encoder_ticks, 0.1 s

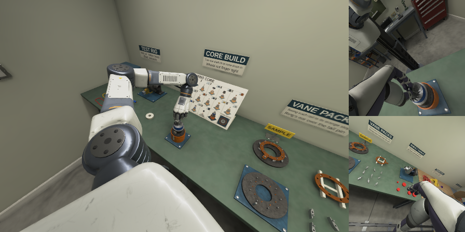R joints -42 72 87 115 90 -98 7, 343 -522 1265, 0 0 -100, 100 0 0, 96, tips 15 -12 123, 21 106 124, 4 106 125, -13 107 122, -28 104 102. L joints 98 78 -110 91 119 -103 -133, 375 455 1040, 1 -1 -100, 83 56 0, 6, tips 15 -35 124, 24 -55 126, 6 -57 125, -11 -43 56, -22 -42 51. Torso joints 797. Base. Head 57 43. Camera 95 70 1513, 40 61 -69, 84 -54 0
1569,2868,3040,3351,3073,929,2124,96,15,-12,123,21,106,124,4,106,125,-13,107,122,-28,104,102,3158,2936,801,3087,3400,875,534,6,15,-35,124,24,-55,126,6,-57,125,-11,-43,56,-22,-42,51,797,0,0,2048,2696,2541

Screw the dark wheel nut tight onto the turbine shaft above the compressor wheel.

1571,2869,3042,3351,3074,927,2124,96,15,-12,123,21,106,124,4,106,125,-13,107,122,-28,104,102,3171,2893,783,3130,3296,803,346,0,15,-45,121,23,-50,124,6,-53,124,-11,-44,55,-21,-41,51,796,0,0,2048,2695,2541
